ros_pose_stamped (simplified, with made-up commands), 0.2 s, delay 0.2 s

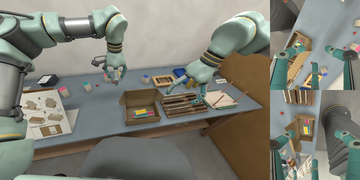R 401 -189 336, 1 26 -97, -98 22 5, 112, tips 0 -64 147, 55 32 147, -56 33 147. L 485 122 336, 3 13 -99, 27 95 13, 57, tips 0 37 147, 31 -18 147, -31 -18 147. Base. Head 3 45. Camera 110 1 629, 71 4 -71, 5 -100 0
right_pose: {position: {x: 0.4008, y: -0.1891, z: 0.3359}, orientation: {x: -0.618, y: 0.775, z: 0.099, w: 0.085}}
right_gripper: {position: 0.1124}
right_thumb: {thumb_x: 0.0000, thumb_y: -0.0641, thumb_z: 0.1468}
right_index: {index_x: 0.0551, index_y: 0.0322, index_z: 0.1468}
right_middle: {middle_x: -0.0560, middle_y: 0.0327, middle_z: 0.1469}
left_pose: {position: {x: 0.4853, y: 0.1221, z: 0.3359}, orientation: {x: 0.138, y: 0.988, z: 0.066, w: 0.006}}
left_gripper: {position: 0.0568}
left_thumb: {thumb_x: 0.0000, thumb_y: 0.0368, thumb_z: 0.1465}
left_index: {index_x: 0.0313, index_y: -0.0185, index_z: 0.1468}
left_middle: {middle_x: -0.0314, middle_y: -0.0178, middle_z: 0.1469}
base: {forward: 0.0000, left: 0.0000, turn_left: 0.000}
head: {pan: 0.051, tilt: 0.781}

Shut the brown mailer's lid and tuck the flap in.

right_pose: {position: {x: 0.4000, y: -0.1884, z: 0.3364}, orientation: {x: -0.618, y: 0.776, z: 0.098, w: 0.086}}
right_gripper: {position: 0.1125}
right_thumb: {thumb_x: 0.0000, thumb_y: -0.0637, thumb_z: 0.1467}
right_index: {index_x: 0.0548, index_y: 0.0329, index_z: 0.1476}
right_middle: {middle_x: -0.0562, middle_y: 0.0330, middle_z: 0.1470}
left_pose: {position: {x: 0.4844, y: 0.1228, z: 0.3363}, orientation: {x: 0.138, y: 0.988, z: 0.066, w: 0.006}}
left_gripper: {position: 0.0573}
left_thumb: {thumb_x: 0.0000, thumb_y: 0.0371, thumb_z: 0.1466}
left_index: {index_x: 0.0308, index_y: -0.0190, index_z: 0.1464}
left_middle: {middle_x: -0.0314, middle_y: -0.0178, middle_z: 0.1470}
base: {forward: 0.0062, left: -0.0103, turn_left: 0.028}
head: {pan: 0.049, tilt: 0.781}
